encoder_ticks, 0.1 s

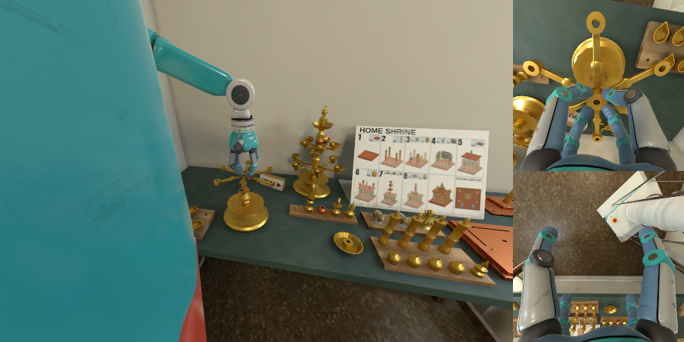R joints 64 47 -70 137 75 -94 6, 276 -151 251, 0 0 -100, -8 100 0, 126, tips 0 -73 123, 72 0 123, 0 72 123, -72 0 123. L joints 14 91 -39 113 81 -65 41, 318 492 176, 0 0 -100, -98 -21 0, 21, tips 0 16 123, 19 0 123, 0 -19 123, -16 0 122. Torso joints 560. Base. Head 60 28. Camera 122 79 422, 44 76 -47, 87 -50 0
2773,2581,1253,3606,2898,980,2111,126,0,-73,123,72,0,123,0,72,123,-72,0,123,2211,3083,1599,3333,2966,1305,2510,21,0,16,123,19,0,123,0,-19,123,-16,0,122,560,0,0,2048,2731,2369

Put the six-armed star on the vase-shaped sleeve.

2773,2581,1253,3606,2898,980,2111,126,0,-73,123,72,0,123,0,72,123,-72,0,123,2209,3079,1597,3330,2961,1308,2509,7,0,0,114,-6,-2,108,3,5,108,4,-2,110,560,0,0,2048,2731,2369
